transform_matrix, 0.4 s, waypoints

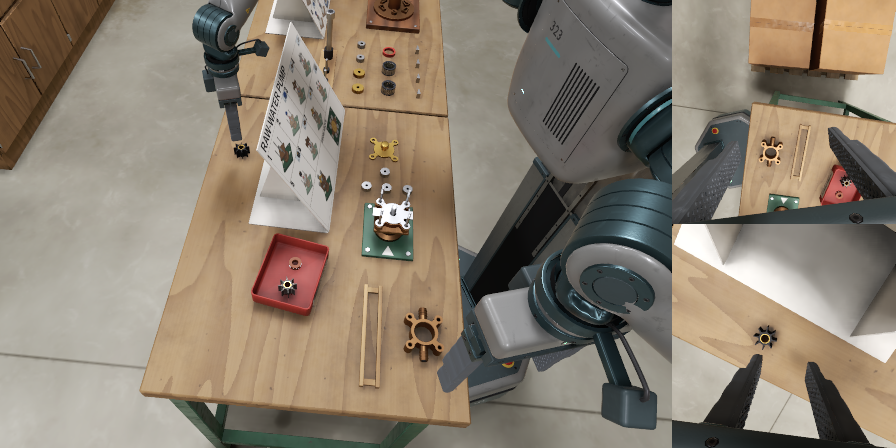R 650 -342 133, -1 0 -100, 3 100 0, 51. L 452 397 436, 1 0 -100, 100 -7 1, 102. Base. Camera 693 489 944, -20 -52 -83, -96 28 6
right matrix: -1.000 0.028 -0.009 0.650 0.028 1.000 0.000 -0.342 0.009 0.000 -1.000 0.133; gripper: 0.051
left matrix: 0.067 0.998 0.005 0.452 0.998 -0.067 -0.004 0.397 -0.003 0.005 -1.000 0.436; gripper: 0.102
base: 0.000 0.000 0.000

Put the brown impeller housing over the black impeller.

right matrix: -0.925 0.380 -0.003 0.641 0.380 0.925 -0.001 -0.377 0.002 -0.002 -1.000 0.046
left matrix: 0.067 0.998 0.005 0.452 0.998 -0.067 -0.004 0.397 -0.004 0.005 -1.000 0.436
